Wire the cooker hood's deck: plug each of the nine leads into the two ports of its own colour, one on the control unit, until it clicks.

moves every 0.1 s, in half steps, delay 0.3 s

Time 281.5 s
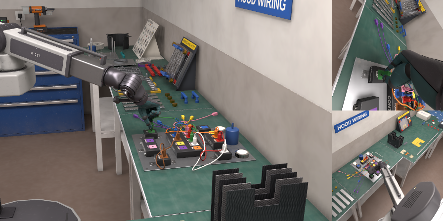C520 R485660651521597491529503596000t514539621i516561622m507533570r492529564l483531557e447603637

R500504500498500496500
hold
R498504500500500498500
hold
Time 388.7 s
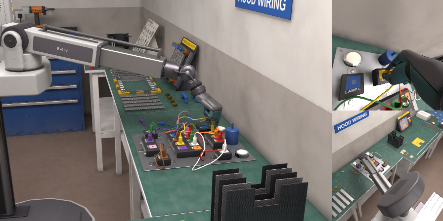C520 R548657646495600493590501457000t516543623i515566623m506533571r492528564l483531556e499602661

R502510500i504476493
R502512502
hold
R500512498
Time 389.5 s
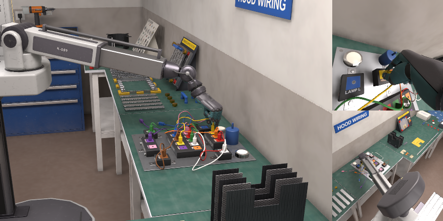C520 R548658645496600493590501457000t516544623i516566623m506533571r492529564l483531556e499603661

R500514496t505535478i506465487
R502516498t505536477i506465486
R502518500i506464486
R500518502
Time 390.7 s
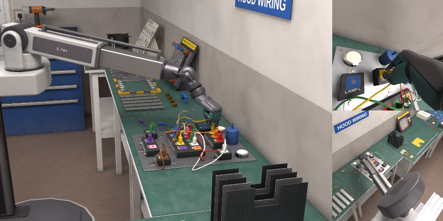C520 R548659645496600493590500457000t516545622i515566623m506533571r492529564l483531556e499603661

R502508500t501512492i503480495m500501503r499501506l500501504
R502504500t499489499i500497500m500501508l500501511
R500500500t499482500i500503500m500502513r499502511l500500508
R498498500t499481500m500503514l500500506
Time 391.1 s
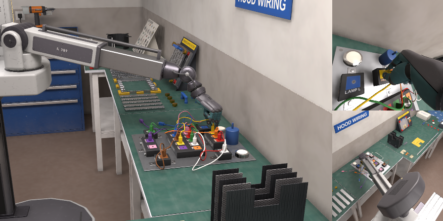C520 R548658645496600493590501457000t516544622i515566623m506533572r492529566l483531558e499603661

R500498500t499488501i500503500m500503511
R500492500t500496500i500501500m499504509r500501502l500501502
R500486500m499504507l500500504
R500474500l500501504
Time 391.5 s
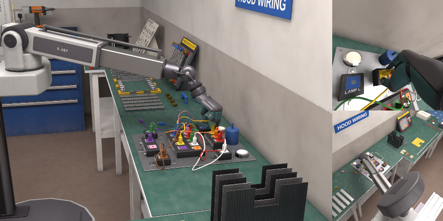C520 R548658645495600493590501457010t515527622i515570623m507535583r491531576l482532566e499602661

R502466500l500501502
R502466500i500499500m500499499l500501502
R500470500i500499500m500499498l500500501
R500482500i500499500m500498497
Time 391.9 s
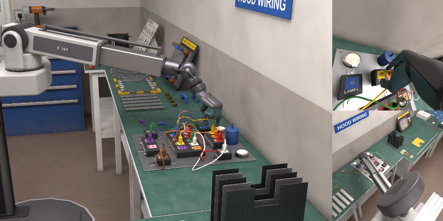C520 R548652645495600493590501457014t515526622i515570623m506539591r491532578l482532570e499598661

Rm500498497
hold
R502500500
hold
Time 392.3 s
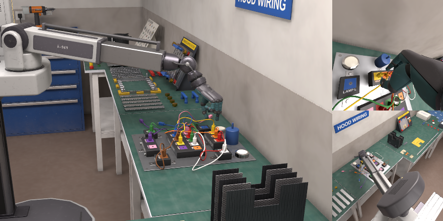C520 R548648645495600493590501457012t515526622i515569623m506536587r491532578l482532570e499594661

hold
R504480502504504490500
R508460506507510478500
R512460510511516468500
R515476513512520461500
R515498513510518462500
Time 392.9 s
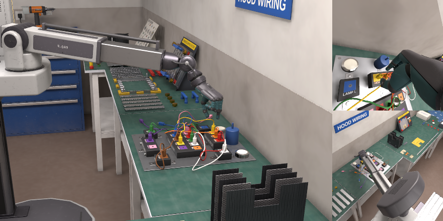C520 R549644646503600496589496454012t515526622i515569623m506536587r491532578l482532570e496592661

R512512510507514470500
R506512506503508482500
hold
hold
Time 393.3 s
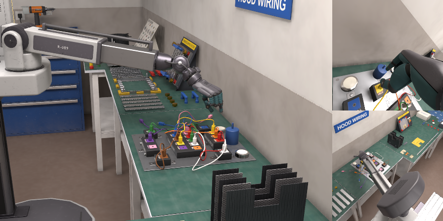C520 R553642649528596501579478442012t515526622i515569623m506536587r491532578l482532570e490596665

hold
Rt504502501i500503500m500501501
Rt526514499i499524498m499510516r500501503l500501502
Rt546533488i504550488m498547535r497523531l497506514
Rt546550471i509560474m499585525r491570538l487536532
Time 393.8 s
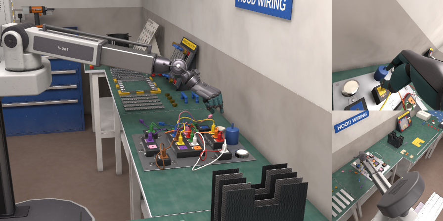C520 R553643649531595501577476441012t516526622i515570623m506536587r491532578l482532570e489598665

Rt522558459i508546474m502593494r493593516l479573519
Rt493550462i506524480m499562481r495584484l481578494
Rt489527478i504509490l489551480
Rt492509493i502501499m498505496l498519486
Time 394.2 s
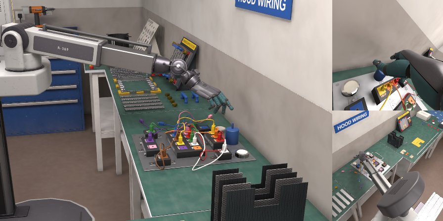C520 R553643649531595501577476441035t571575596i523631603m505618619r484595618l471568602e489598665

Rt498496506i500463522m499481513r500497502l500503497
Rt498483517i496415514m500429517r502455523l502482514
Rt488473523i493403480m501397486r506407508l510442517
Rt476471519i494433458m501413457r508401470l518420493
